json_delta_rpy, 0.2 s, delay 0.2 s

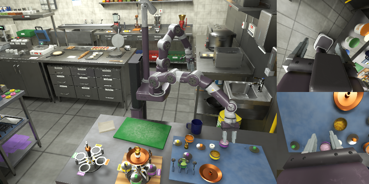R 560 -504 135, 6 -34 -94, -99 -15 -1, 43. L 313 385 236, 19 -10 -98, 32 -93 16, 94. Base. Camera 261 -1518 1041, -23 84 -50, 97 23 -5

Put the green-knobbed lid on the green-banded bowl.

{"right": {"position": {"x": 2.8, "y": 1.1, "z": -1.0}, "rotation": {"roll": -0.1, "pitch": 0.1, "yaw": 0.0}}, "left": {"position": {"x": 3.1, "y": 1.2, "z": -1.3}, "rotation": {"roll": -0.1, "pitch": 0.1, "yaw": 0.0}}, "base": {"forward": 46.8, "left": 21.2, "turn_left": -0.1}}
